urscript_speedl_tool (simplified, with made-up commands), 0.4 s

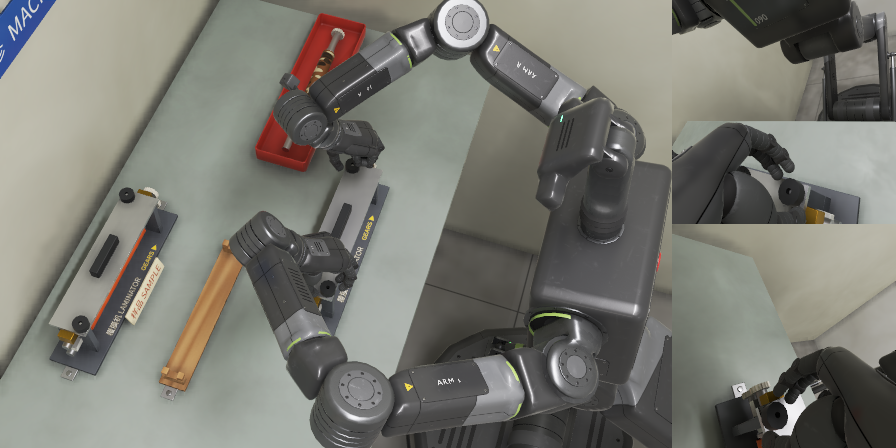R 44 1332 950, 0 100 -1, 92 0 38, 35, tips 15 22 125, 24 72 126, 6 72 126, -10 40 65, -21 39 57. L -1 1331 686, 0 100 -1, -92 0 -39, 35, tips 15 -22 124, 24 -71 125, 6 -72 126, -10 -41 63, -22 -39 57. Base. Camera 1456, 1 85 52, 100 -1 0

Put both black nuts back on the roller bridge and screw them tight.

right: speedl(in_tool([-0.004, -0.006, -0.001, 0.00, 0.01, -2.09]), a=5)
right: rq_move(162)
right: set_thumb([0.000, 0.000, 0.000])
right: set_index([0.000, 0.000, 0.000])
right: set_middle([0.000, 0.000, 0.000])
right: set_ring([0.000, -0.002, 0.003])
right: set_little([0.000, 0.000, 0.005])
left: speedl(in_tool([0.000, -0.005, 0.000, -0.01, 0.00, -2.07]), a=5)
left: rq_move(162)
left: set_thumb([0.000, 0.000, 0.000])
left: set_index([0.000, 0.000, 0.000])
left: set_middle([0.000, 0.000, 0.000])
left: set_ring([0.000, 0.002, 0.002])
left: set_little([0.000, 0.000, 0.002])
set_base([0.000, 0.000, 0.000])
